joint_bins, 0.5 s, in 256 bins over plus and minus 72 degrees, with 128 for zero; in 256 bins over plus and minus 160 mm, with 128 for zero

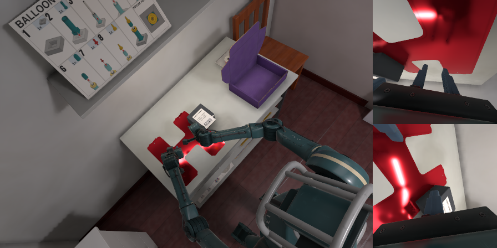R joints 61 14 -71 69 17 -69 -21, 673 -90 94, 71 -12 -69, 68 -12 72, 0. L joints 50 6 -38 54 36 -56 -6, 688 61 56, 55 -33 -77, 51 86 -1, 36. Torso joints 377. Base. Camera 163 152 1247, 43 -19 -88, -70 -68 -20

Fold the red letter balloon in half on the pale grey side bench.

127 126 128 121 127 133 128 0 127 127 128 124 128 131 126 83 128 128 128 128
